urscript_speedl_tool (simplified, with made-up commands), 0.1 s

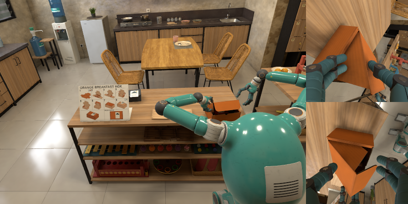R 628 844 1288, -44 90 4, 28 18 -94, 77, tips 0 -48 146, 12 47 147, -12 46 147. L 397 884 1286, 56 66 50, 42 -75 51, 40, tips 0 30 146, 12 -28 147, -12 -28 147. Base. Camera 1813, -3 54 84, 100 6 0

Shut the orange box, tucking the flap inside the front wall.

right: speedl(in_tool([-0.110, -0.005, 0.052, -0.49, -0.04, 0.79]), a=5)
right: rq_move(79)
right: set_thumb([0.000, -0.020, 0.000])
right: set_index([0.000, 0.030, 0.000])
right: set_middle([0.000, 0.039, 0.000])
left: speedl(in_tool([0.000, 0.000, 0.000, 0.00, 0.00, 0.00]), a=5)
left: rq_move(179)
left: set_thumb([0.000, 0.000, 0.000])
left: set_index([0.000, 0.000, 0.000])
left: set_middle([0.000, 0.000, 0.000])
set_base([0.000, 0.000, 0.00])
